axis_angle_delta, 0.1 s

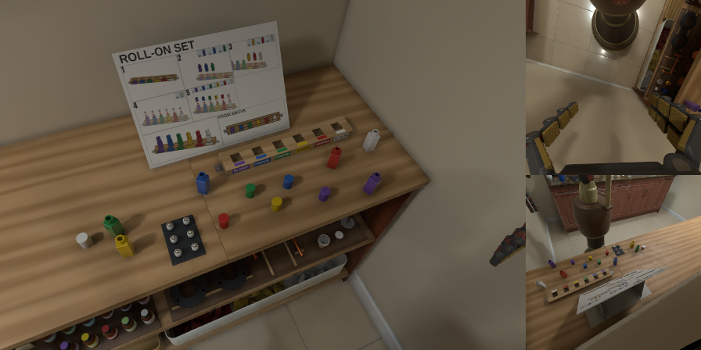R 502 -42 243, 0 0 -100, 0 100 0, 132. Base. Camera 27 157 796, 42 38 -82, 73 -68 6

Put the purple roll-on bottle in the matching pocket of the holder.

position: 0.1 0.0 0.0; gripper: 13.2
base: 1.2 -0.3 3.5
